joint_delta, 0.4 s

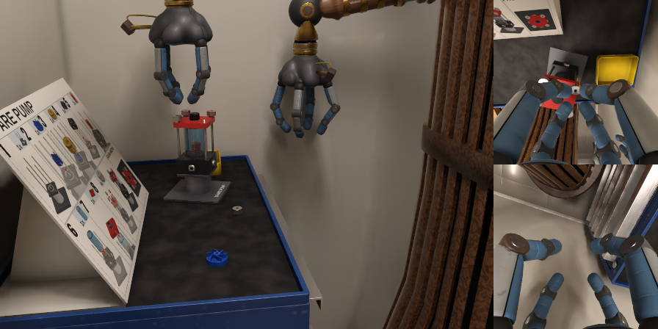R joints -3 -43 13 121 9 -79 18, 203 -333 103, 0 0 -100, 89 -45 0, 66, tips 0 -43 179, 42 0 179, 0 42 179, -42 0 179. L joints -6 67 -110 79 70 -68 -136, 498 -218 216, -1 1 -100, 66 -76 -1, 24, tips 0 22 179, 22 0 179, 0 -21 179, -22 0 179. Torso joints 844. Base. Camera 490 803 382, -12 -94 -31, -99 13 -2

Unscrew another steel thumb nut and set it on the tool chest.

R500500500500501500500501i501500501m500501501r499500501 L498492497490491509494499t500499500i500500500m500500500r500500500 B500500500
